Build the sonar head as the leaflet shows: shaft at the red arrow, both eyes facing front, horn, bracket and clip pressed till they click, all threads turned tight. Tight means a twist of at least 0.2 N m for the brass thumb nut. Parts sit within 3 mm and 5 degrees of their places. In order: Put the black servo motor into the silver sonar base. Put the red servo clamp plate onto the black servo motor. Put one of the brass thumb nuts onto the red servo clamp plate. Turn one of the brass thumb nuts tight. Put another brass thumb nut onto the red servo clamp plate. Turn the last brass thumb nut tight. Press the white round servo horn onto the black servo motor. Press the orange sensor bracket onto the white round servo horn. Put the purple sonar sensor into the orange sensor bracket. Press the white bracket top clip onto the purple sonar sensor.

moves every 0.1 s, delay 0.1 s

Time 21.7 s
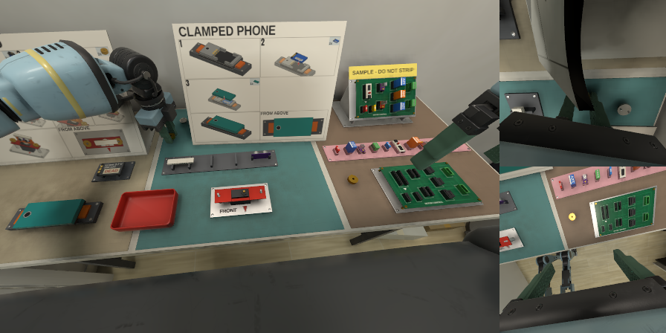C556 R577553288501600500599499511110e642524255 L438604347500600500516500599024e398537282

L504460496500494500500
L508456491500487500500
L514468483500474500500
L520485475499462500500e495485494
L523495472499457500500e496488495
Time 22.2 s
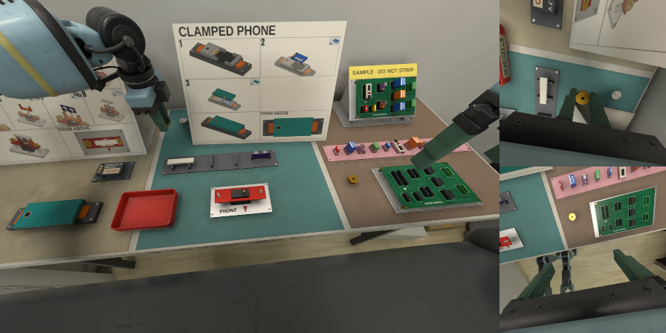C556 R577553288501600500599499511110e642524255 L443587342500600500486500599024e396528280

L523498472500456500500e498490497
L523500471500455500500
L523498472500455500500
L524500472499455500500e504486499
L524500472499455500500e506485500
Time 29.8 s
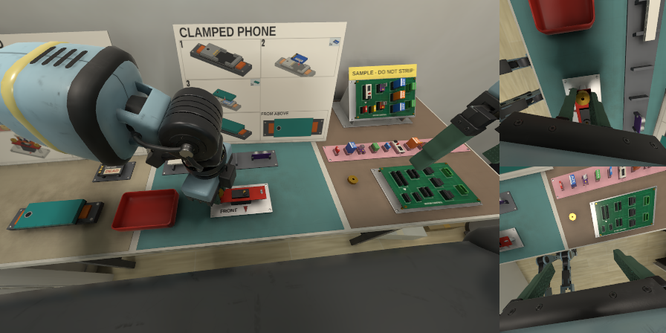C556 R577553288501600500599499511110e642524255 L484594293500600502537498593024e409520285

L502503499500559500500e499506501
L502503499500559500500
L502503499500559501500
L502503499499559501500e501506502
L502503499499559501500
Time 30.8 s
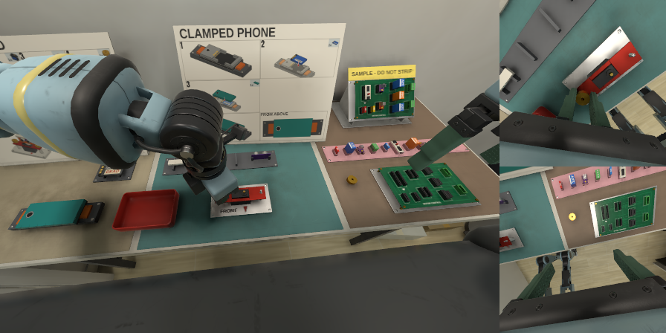C556 R577554288501600500599499511110e642525255 L484595293500600502554501416024e407527286

hold
hold
L501502500500501500500
hold
hold
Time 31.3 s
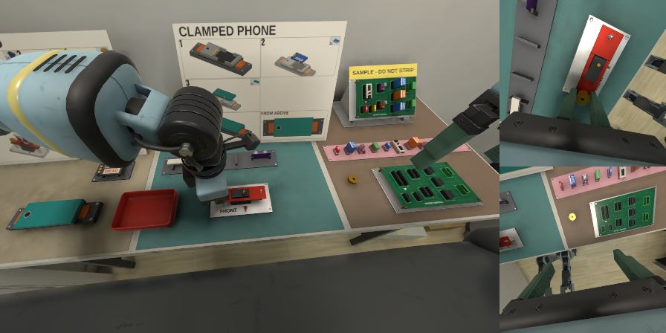C556 R577553288501600500599499511110e642524254 L484594293500600501526501403024e407526286

L501503500500500500510
L501503500500500500507
L500502500
hold
L499502500500496500500
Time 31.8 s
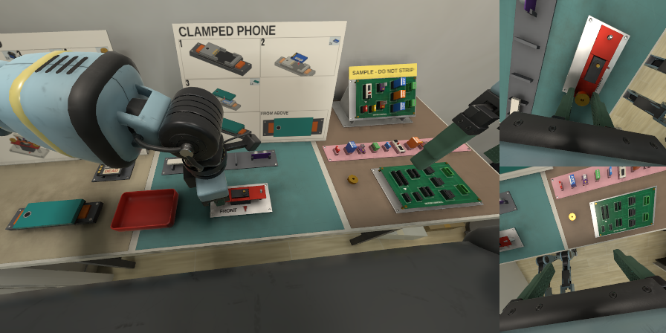C556 R577553288501600500599499511110e642524254 L484595293500600501526501403031e407526286

L499501500500476500500
L500501500500455500500
L500501501500446500500e501496500
Re500503502 L500501501500444499500
L500501501500444499500
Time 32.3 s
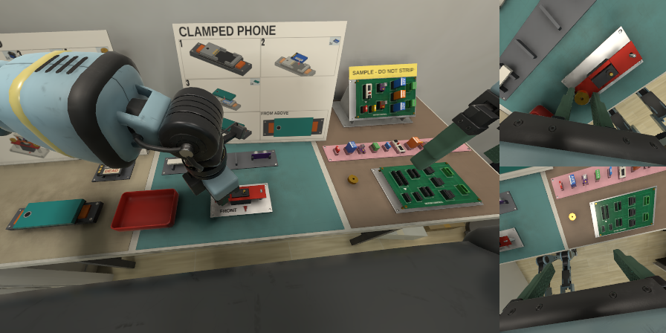C556 R577553288501600500599499511110e642524254 L484595292500600501573501431031e408525286

L500501501500444499500e500495499
L501500501500443500500
L500500501500443500500
L500500501500444500500
L500500500500444499500e502494499
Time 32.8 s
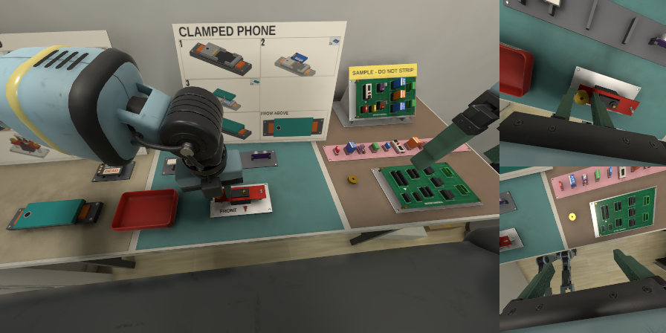C556 R577553288501600500599499511110e642524255 L484595292500600501595499530031e408523285

L500500500500444499500
L500499500500444500500
L500499500500444500500e502492499
L500499500500444499500
L500499500500444499500
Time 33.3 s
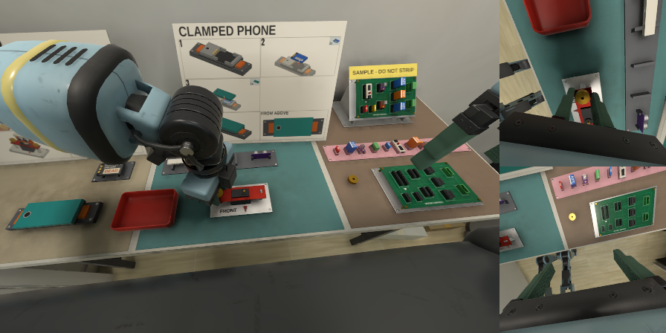C556 R577553288501600500599499511110e642524255 L484594293500600501521499598031e409520285

L500499500500444499500
L500500500500443500500e503492499
L500500500500444500500
L501499500500444500500
L500499500500445499500e503491498
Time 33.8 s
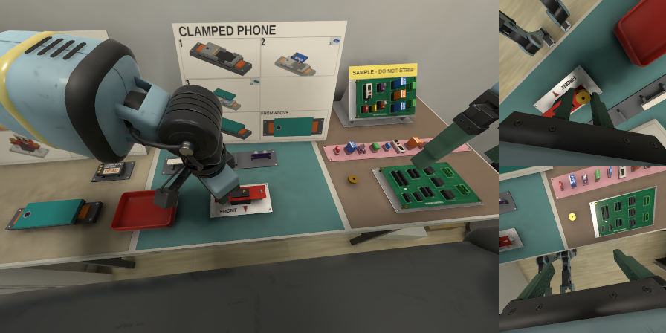C556 R577553288501600500599499511110e642524255 L484594293500600501425499566031e410517284

L500500500500444499500
L500500500500444499500
L500499500500444500500
L500499500500444500500e504489498
L501500500500444499500
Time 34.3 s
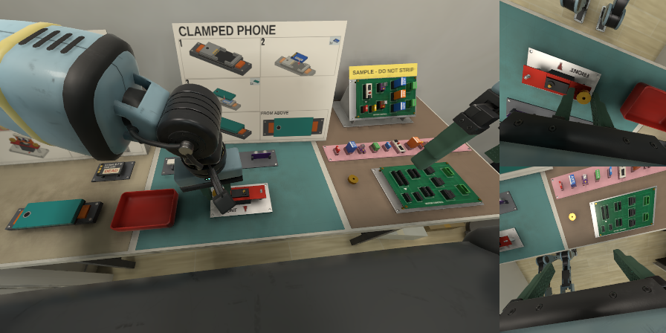C556 R577553288501600500599499511110e642524255 L484593293500600502405501467031e411513283

L501500499500448499469
L500500500500467500500
L500499500500489500500
L500499501
L500499501500504500500
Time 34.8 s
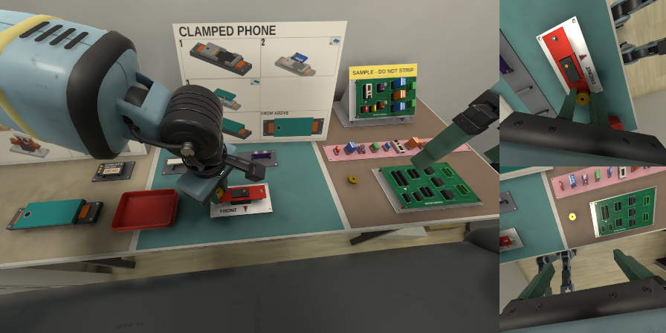C556 R577553288501600500599499511110e642524255 L484594292500600502450501413024e412509283

L500499501500524500500
L500499501500545500500e497505501
L500499502500555500500
L501499502501558501500
L501499502501558501500e499508502
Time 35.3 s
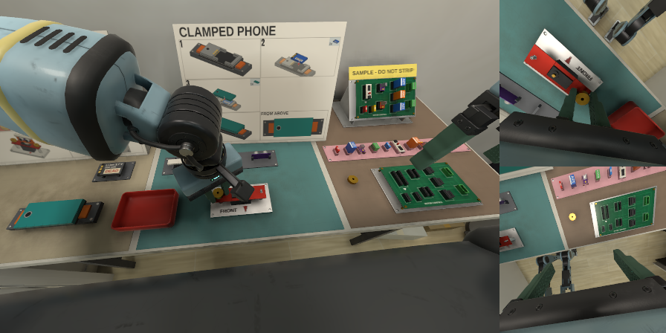C556 R577553288501600500599499511110e642524255 L484594292500600501412501452024e411512283

L501499502500557500500
L502499503500557500500e497506501
L502499503501558500500
L502500503501558500500
L503500502501558500500e498505501
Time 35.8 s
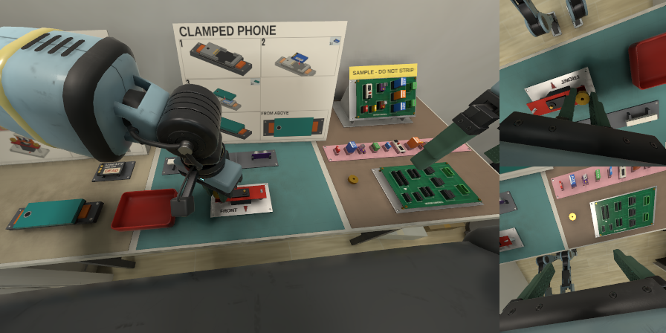C556 R577553288501600500599499511110e642524255 L484594292500600501416500554024e410516284

L503500502501558500500
L503500502501557500500
L504500501500557500500e500506502
L504500501500557499500e500504501
L504500500500558499500e500505501
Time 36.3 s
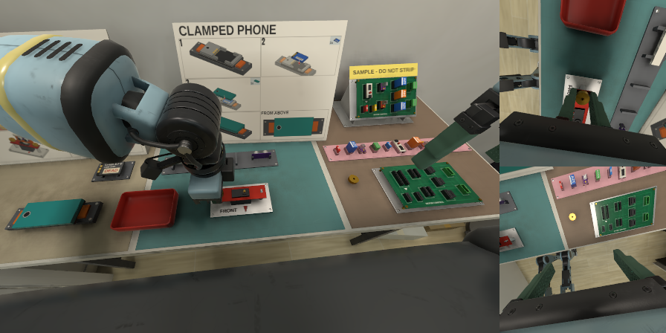C556 R577553288501600500599499511110e642524255 L483594292499600501506499600024e409519285

L504500500500558500500e500507502
L503500500500558500500e498506501
L503500499499558500500
L503500499499557500500
L502500499499557500500e501505501
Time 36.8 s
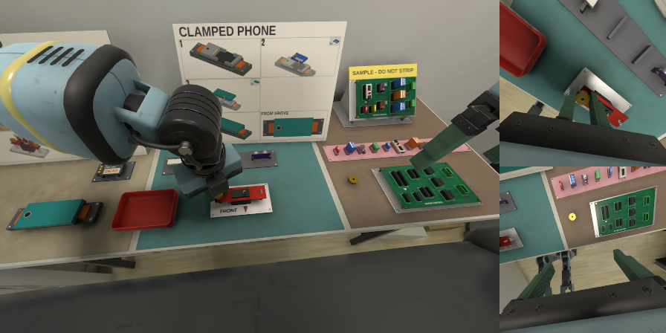C556 R577553288501600500599499511110e642524255 L484594293500600502590500543024e408522285

L502500499500558500500
L501500499500558501500
L501500499500558501500e502503501
L501500499500558501500
L500500499500557501500
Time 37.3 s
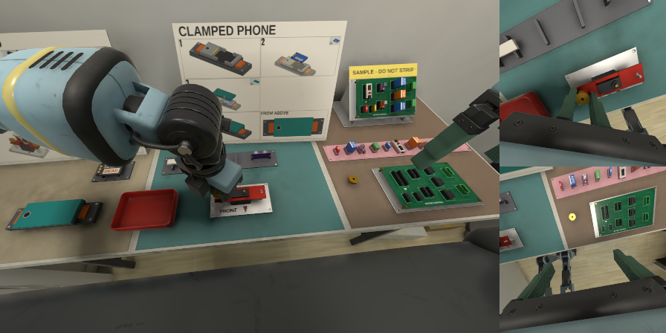C556 R577553288501600500599499511110e642524255 L484594293501600502581500441024e407525285

L500500499500553501500e502503501
L500500500500533501500
hold
hold
hold
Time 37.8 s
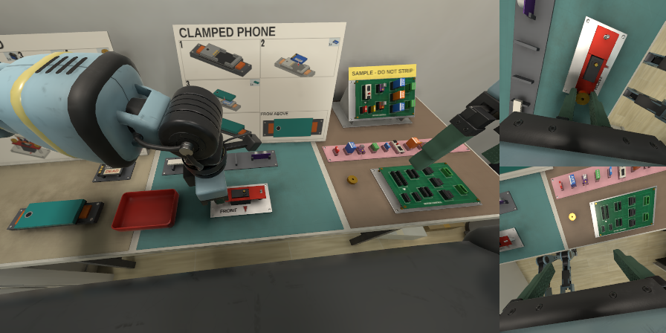C556 R577554288501600500599499511110e642525255 L484594293501600501522501403024e407527286

L499500500500500501510
L499500500500500501507
hold
hold
L500500500500488500500
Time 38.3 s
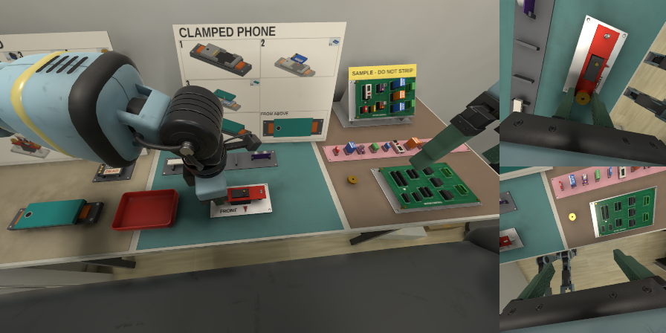C556 R577554288501600500599499511110e642525255 L484594293500600501522501403031e407527286

L500500500500465499500
L500500500501449499500e500495499
L500500500500445499500
L501499500500444499500
L500500500500444499500e502494499
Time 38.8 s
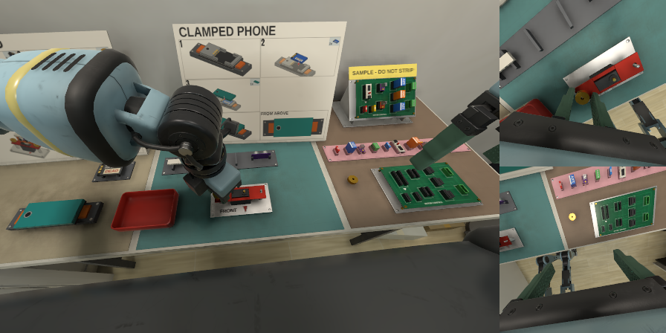C556 R577553288501600500599499511110e642525255 L484594293500600501584500445031e407525285

L500500500500444500500
L500499499499444499500
L501499500500444499500
L500501500500444499500e502496500
L500500500500444499500
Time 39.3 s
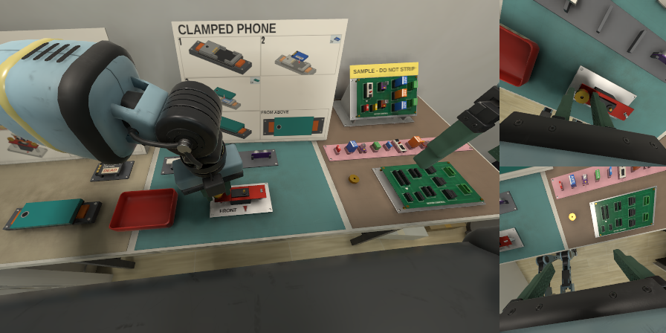C556 R577552288501600500599499511110e642524255 L484593292500600501589499546031e408522285

L500500500500444499500e502494499
L500502500500444500500
L500499500500444500500
L500499500500444499500e502494499
L500500500500444499500
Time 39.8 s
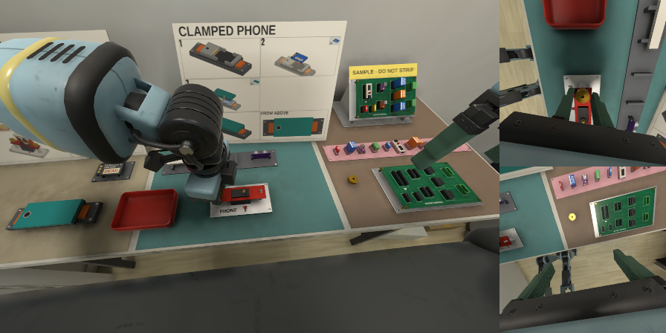C556 R577553288501600500599499511110e642524255 L484594293500600501503499600031e409520285

L500500500500444499500e502491498
L500500500500444499500
L500500500500444499500
L500500500500444499500
L500500500500444500500e503491499
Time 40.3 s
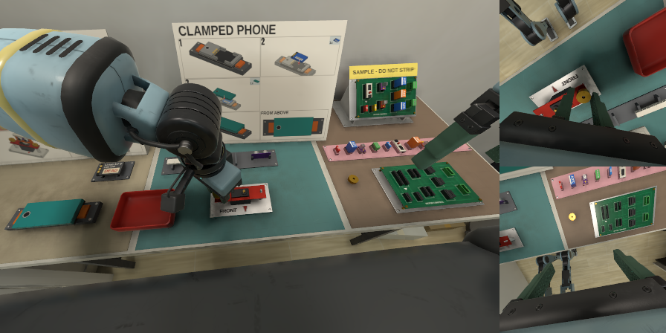C556 R577553288501600500599499511110e642524255 L484593293501600502415500552031e409516284

L500500500500444500500
L500500500500444499500
L500500500500445499500e503491498
L500499500500444499500
L501500500500444499500
